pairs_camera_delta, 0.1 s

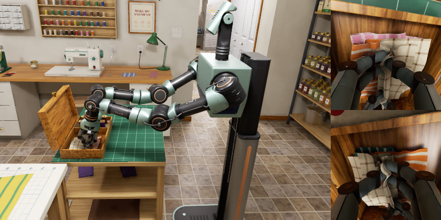R -404 127 1376, -27 92 28, 96 26 8, 0, tips 0 -5 146, 12 7 147, -12 6 148. L -392 167 1293, -28 85 45, -95 -18 -25, 0, tips 0 6 146, 12 -6 147, -12 -6 147. Base. Camera 1582, 3 -92 -40

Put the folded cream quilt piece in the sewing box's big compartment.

R: position x=+2 y=+0 z=+0 rotation rx=+0.1 ry=+0.4 rz=-1.0 grip=+35 thumb thumb_x=+0 thumb_y=-22 thumb_z=+0 index index_x=+0 index_y=+20 index_z=+0 middle middle_x=+0 middle_y=+22 middle_z=-1 | L: position x=+3 y=+0 z=+0 rotation rx=+0.1 ry=+0.4 rz=-1.0 grip=+37 thumb thumb_x=+0 thumb_y=+24 thumb_z=+0 index index_x=+0 index_y=-20 index_z=+0 middle middle_x=+0 middle_y=-24 middle_z=+0 | base forward=+0 left=+0 turn_left=+0.0
